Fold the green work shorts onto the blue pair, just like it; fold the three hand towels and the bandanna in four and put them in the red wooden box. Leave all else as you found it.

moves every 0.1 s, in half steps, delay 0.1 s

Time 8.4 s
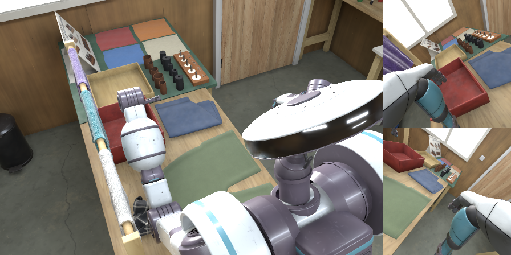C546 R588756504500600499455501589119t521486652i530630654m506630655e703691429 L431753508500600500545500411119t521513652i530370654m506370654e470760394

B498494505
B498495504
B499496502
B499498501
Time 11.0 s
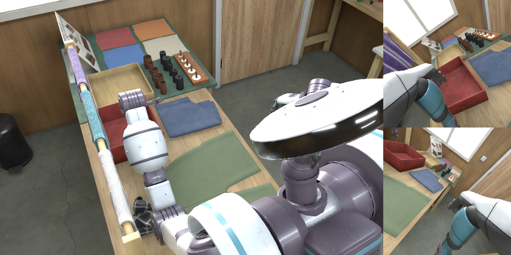C546 R590756503501600499453501588119t521486652i530630654m506630655e708691430 L433754504500600500547499412119t521513652i530370654m506370654e476760390

B458469510
B455466511
B457467511
B463472510
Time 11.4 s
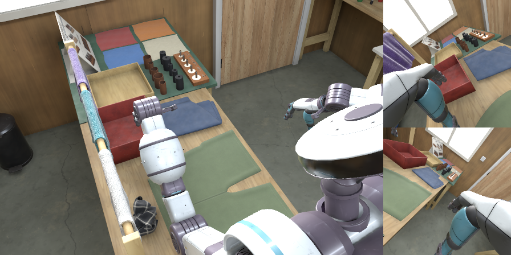C546 R606755494500600499451501587119t521486652i530630654m506630655e724691425 L450752490500600500549500413119t521513652i530370654m506370654e494760378

B471479508
B482487505
B493494503
B500493505
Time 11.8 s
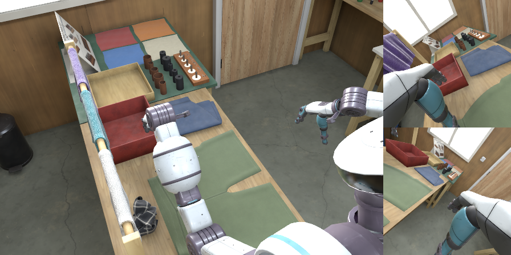C546 R614755490500600499449500586119t521486652i530630654m506630655e733691423 L457752483499600500551501414119t521514652i530370654m506370654e503760372

B501485511
B500476518
B499472520
B498474518
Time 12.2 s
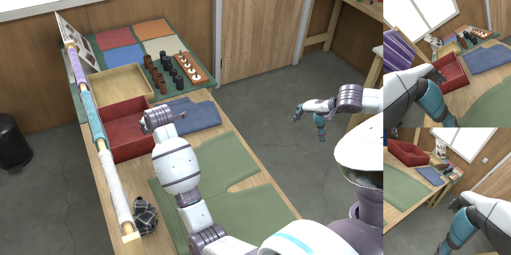C546 R612756495501600499446501584119t521486652i530630654m506630655e735691433 L456753482500600500554500416119t521513652i530370654m506370654e507760372

B498481513
B499491507
hold
B500500501
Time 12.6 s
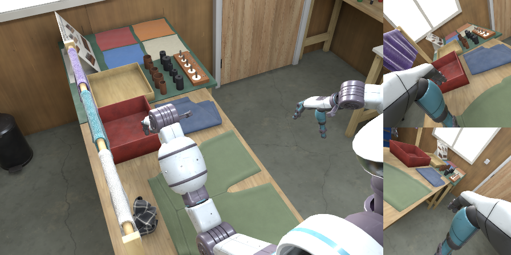C546 R613756498500600499444501583119t521486652i530630654m506630655e737691438 L457753481499600500556500417119t521513652i530370654m506370654e511760373

B500499501
B499497502
B499495503
B500494504
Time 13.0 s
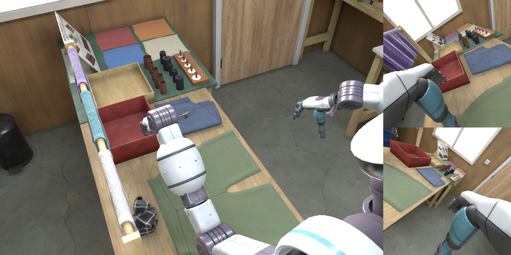C546 R612756498500600499443501582119t521486652i530630654m506630655e736691439 L457753480500600500557500418119t521513652i530370654m506370654e511760372

B500494505
B500493505
B499492506
B499491506
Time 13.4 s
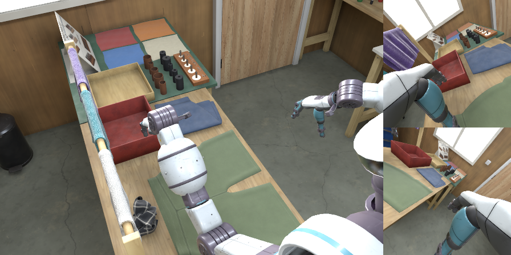C546 R612756499500600499442501582119t521486652i530630654m506630655e737691443 L456753479500600500558500419119t521513652i530370654m506370654e513760372

B499491507
B500490507
B500490507
B499490508
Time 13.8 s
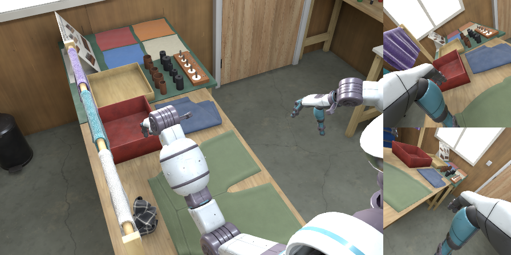C546 R612756501500600499441501580119t521486652i530630654m506630655e738691447 L457753478500600500560500420119t521513652i530370654m506370654e515760373

B499489508
B499489508
B500488508
B499488509
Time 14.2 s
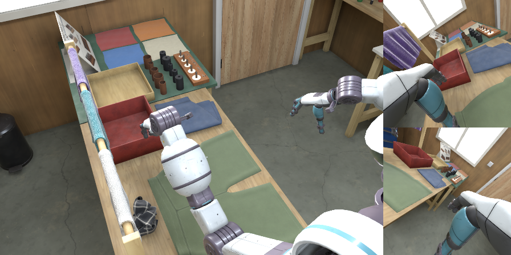C546 R612756504500600499439501579119t521486652i530630654m506630655e739691453 L458753477500600500561500421119t521513652i530370654m506370654e518760373

B499488509
B499489508
B500489508
B500489508
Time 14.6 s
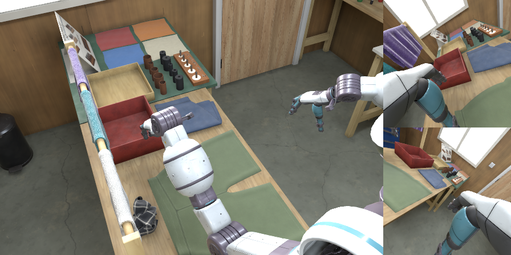C546 R612756506500600499437501578119t521486652i530630654m506630655e740691458 L458753476500600500563500422119t521513652i530370654m506370654e521760373

B499489508
B499490508
B499490507
B500491507
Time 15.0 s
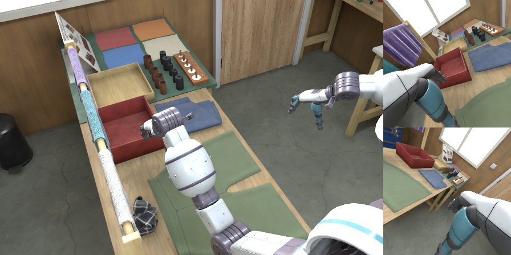C546 R612756509500600499435501576119t521486652i530630654m506630655e741691463 L458753475500600500565500424119t521513652i530370654m506370654e524760373

B500491506
B500492506
B499493505
B499494505
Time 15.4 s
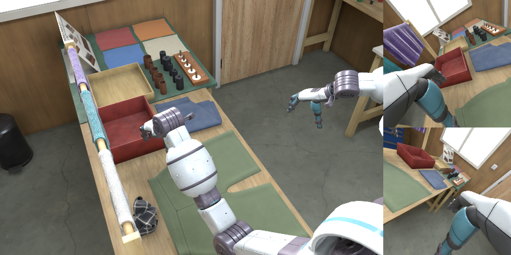C546 R611756511500600499434501575119t521486652i530630654m506630655e741691467 L459753474500600500566500425119t521513652i530370654m506370654e526760374

B499495504
B500496503
B500497502
B500497502
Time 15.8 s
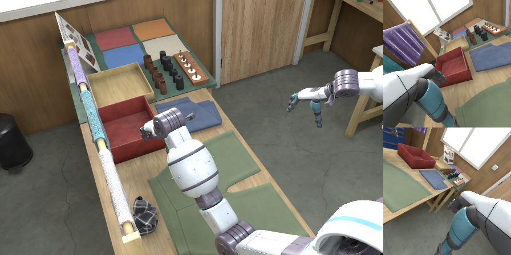C546 R611756511500600499433501574119t521486652i530630654m506630655e742691469 L459753473500600500567500426119t521513652i530370654m506370654e527760374

hold
hold
hold
hold
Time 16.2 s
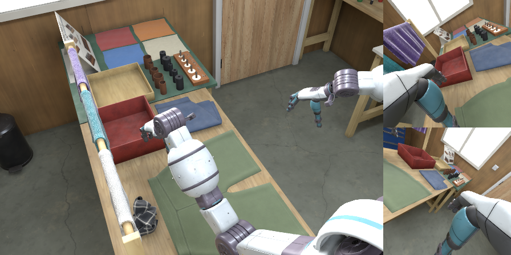C546 R611756512500600499433501574119t521486652i530630654m506630655e742691470 L459753473500600500567500426119t521513652i530370654m506370654e527760374

hold
hold
hold
hold
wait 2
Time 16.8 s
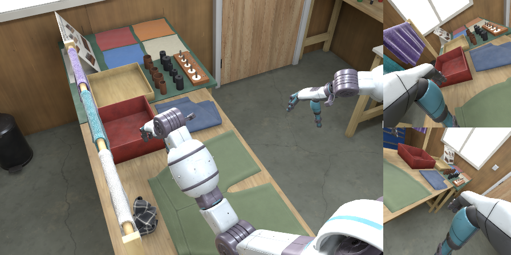C546 R611756511500600499433501574119t521486652i530630654m506630655e742691470 L459753473500600500567500426119t521513652i530370654m506370654e527760374

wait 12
B499499499
B494494494
B486486487
B477477479
B471471474
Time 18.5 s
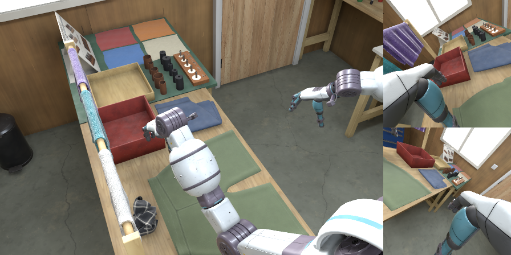C546 R618756512501600499435501576119t521486652i530630654m506630655e752691466 L465754477501600500565500424119t521513652i530370654m506370654e535760377

B468468471
B468469472
B472473475
B478479480
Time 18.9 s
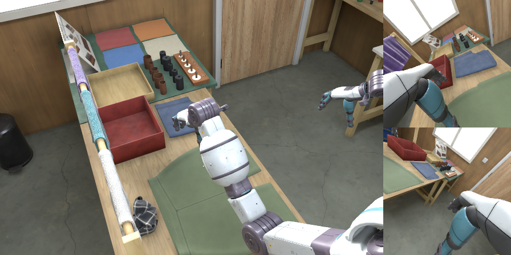C546 R652756511500600499441501581119t521486652i530630654m506630655e780691454 L497752488499600500559500419119t521513652i530370654m506370654e556760382

B486486487
hold
hold
hold
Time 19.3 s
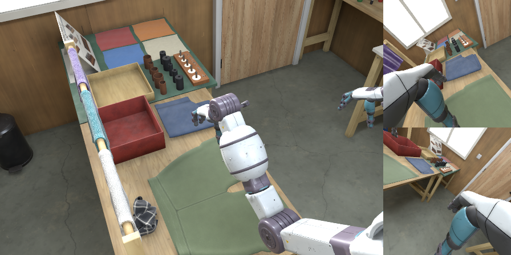C546 R664756509500600499443500582119t521486652i530630654m506630655e788691451 L509752491499600500557501418119t521514652i530370654m506370654e562760384

hold
hold
hold
hold
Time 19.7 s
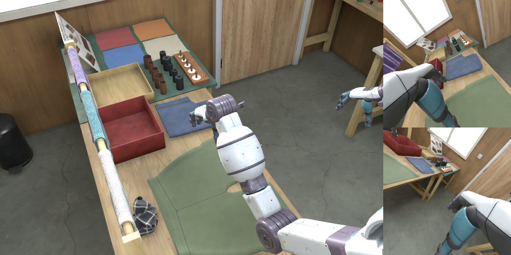C546 R662756509500600499443501582119t521486652i530630654m506630655e787691451 L506753491500600500557500418119t521514652i530370654m506370654e561760384

hold
hold
hold
R486500482t500501500i500499500m500499500 L496500480t500499500i500501500m500501500e479506479
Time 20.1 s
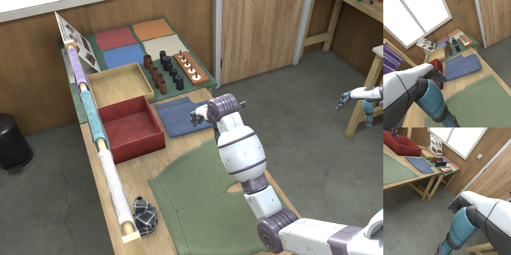C546 R663756509500600499443501582119t521486652i530630654m506630655e787691451 L507753492500600500557500418119t521514652i530370654m506370654e562760384

R471500463500502500500t500504501i500496501m500496500 L491500459500502500500t500496501i500504501m500504500e455512452
R451504440500504500500t500507501i500493501m500493500 L482504433500504500500t500493501i500507501m500508500e433516422
R439502430500504500500t500509501i500491501m500490500 L477504421t500491501i500509501m500510500e424512405
R433506422500504500500t500510500i500491500m500489500 L475508411501504499500t500490500i500509500m500510500e429512399
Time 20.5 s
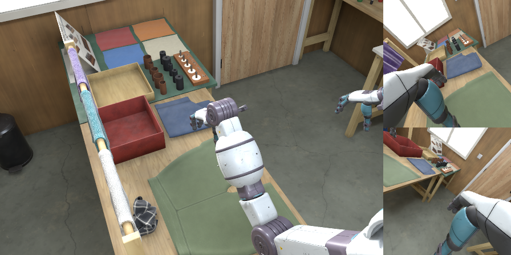C546 R656756501500600499445501583111t522492653i530623655m506625654e782706451 L505753483499600500555500417111t522508653i530377655m506376654e550763370

R433508422501504499500t500510500i500491500m500489500 L477510412500504497500t500490500i500509500m500510500e452516409
R435514420500504500500t500510500i500490500m500490500 L478512413500506497500t500490500i500510500m500510500
R436514421500504500500t500510500i500490500m500490500 L478512416t500490500i500510500m500511500
R436516422500504500500t500511500i500490500m500490500 L478516416499504499500t500489500i500510500m500511500
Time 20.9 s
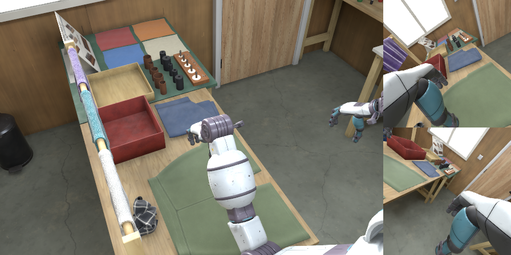C546 R643758485499600500447500585085t522505653i530610655m506610654e769727453 L501755465499600501553501415085t522495653i530390655m506389654e544767353

R436516422499504499500t500511500i500490500m500489500 L478518416499504499500t500489500i500510500m500511500
R436518422499504499500t500510500i500489500m500489500 L477518418499504499500t500490500i500511500m500510500
R448516438t500510500i500489500m500489500 L479518422499504499500t500490500i500511500m500510500
R471510466501502499500t500508500i500495500m500495500 L486512450t500492500i500505500m500505500
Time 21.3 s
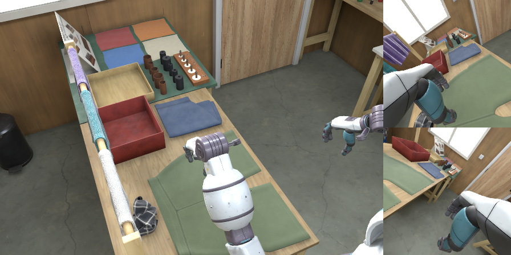C546 R631761469500600499450500586058t522519653i530596655m506596655e753744453 L497758448500600500550501414057t522481653i530404655m506403654e543770338

Rt500502500i500497500m500497500 Lt500498500i500503500m500504500
Rt500502500 Lt500498500
Ri500496500m500498500 Li500504500
Rt499500500i500499500m500499500 Lt499500500i500501500
